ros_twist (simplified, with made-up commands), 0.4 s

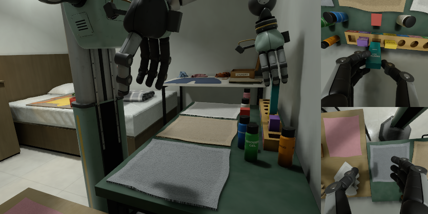R 420 -264 1071, -25 -7 -97, -26 97 0, 78, tips 0 -49 145, 23 47 147, 0 47 147, -23 47 147. L 575 173 1027, 22 0 -97, -24 97 -6, 32, tips 0 23 145, 23 -17 146, 0 -26 147, -23 -17 146. Base. Camera 696 -538 1121, -61 75 -25, 78 62 -5

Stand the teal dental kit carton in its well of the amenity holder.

right_twist: {linear: {x: 0.001, y: -0.001, z: 0.000}, angular: {x: 0.00, y: 0.00, z: 0.00}}
right_gripper: {position: 0.079}
right_thumb: {thumb_x: 0.000, thumb_y: 0.000, thumb_z: 0.000}
right_index: {index_x: 0.000, index_y: 0.000, index_z: 0.000}
right_middle: {middle_x: 0.000, middle_y: 0.000, middle_z: 0.000}
right_ring: {ring_x: 0.000, ring_y: 0.000, ring_z: 0.000}
left_twist: {linear: {x: 0.002, y: 0.002, z: -0.056}, angular: {x: 0.00, y: 0.00, z: 0.00}}
left_gripper: {position: 0.017}
left_thumb: {thumb_x: 0.000, thumb_y: 0.000, thumb_z: 0.000}
left_index: {index_x: 0.000, index_y: 0.000, index_z: 0.000}
left_middle: {middle_x: 0.000, middle_y: 0.001, middle_z: -0.002}
left_ring: {ring_x: 0.000, ring_y: 0.000, ring_z: 0.000}
cmd_vel: {linear: {x: 0.000, y: 0.000}, angular: {z: 0.000}}
